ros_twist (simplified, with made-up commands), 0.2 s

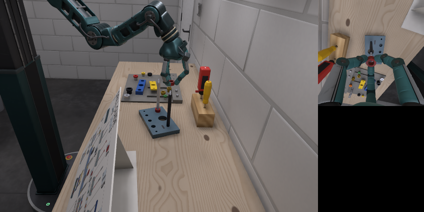R 590 -277 227, 0 0 -100, -99 17 0, 20, tips 0 -18 151, 16 9 152, -16 9 151. Base. Camera 499 -1008 547, 6 86 -51, 100 -4 4

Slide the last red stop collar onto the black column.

twist: {linear: {x: 0.002, y: 0.003, z: -0.046}, angular: {x: 0.00, y: 0.00, z: 0.00}}
gripper: {position: 0.005}
thumb: {thumb_x: 0.000, thumb_y: 0.000, thumb_z: 0.000}
index: {index_x: 0.000, index_y: 0.000, index_z: 0.000}
middle: {middle_x: 0.000, middle_y: 0.000, middle_z: 0.000}
cmd_vel: {linear: {x: 0.000, y: 0.000}, angular: {z: 0.00}}
